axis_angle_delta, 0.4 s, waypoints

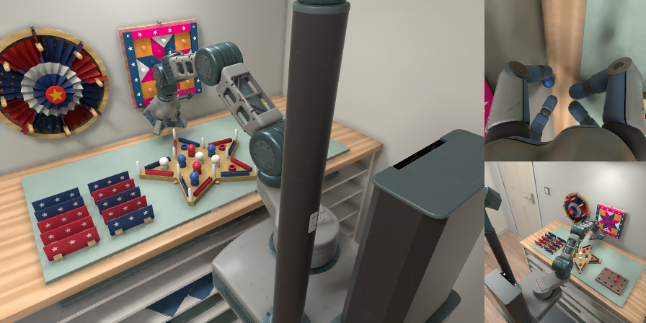R 813 -12 37, 42 -2 -91, -62 73 -30, 44, tips 0 -43 158, 20 0 125, 0 21 124, -34 0 152. Base. Camera -294 425 630, 68 -49 -55, -59 -81 -1

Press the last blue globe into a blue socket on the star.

position: 0.2 0.0 -0.3; rotation: -0.17 -0.94 -0.31 0.1; gripper: 4.4; thumb: 0.0 0.0 0.0; index: -0.1 0.0 0.0; middle: 0.0 0.0 0.0; ring: -0.9 0.0 0.6
base: 0.0 0.0 0.0
